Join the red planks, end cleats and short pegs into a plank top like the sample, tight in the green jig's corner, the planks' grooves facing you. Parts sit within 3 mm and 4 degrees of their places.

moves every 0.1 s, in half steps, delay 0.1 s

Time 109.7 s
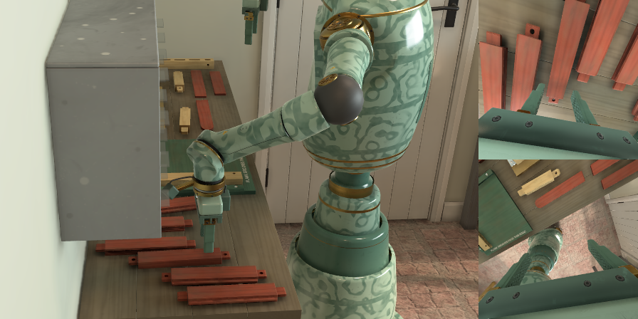C526 R515647755500600500515500599110e550606818 L489707568500600500485500599052e548614550

hold
hold
L500520500497500501500
L501540498
L502546497497500501500
L502538497
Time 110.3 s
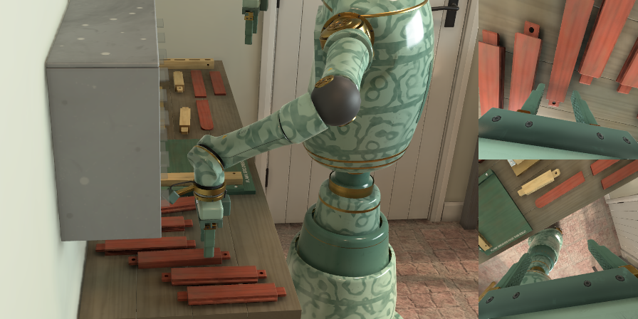C526 R515647755500600500515500599110e550606818 L490711567500600499485501599052e546615550

L502522501
L502506501500500500476
hold
hold
hold
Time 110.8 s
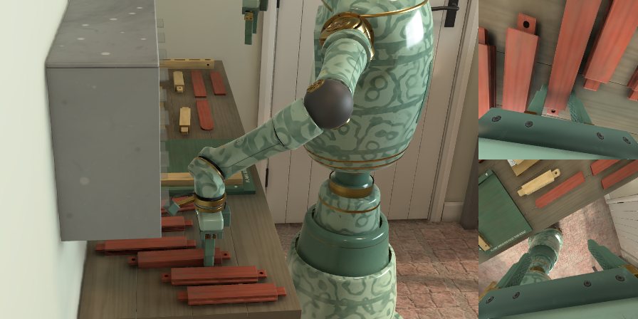C526 R514647755500600500515500599110e550606818 L490716567500600498485502599039e544617551

L500494500
L500472500
L498450506500504500500
L491444539500518500500
L484450580500536500500
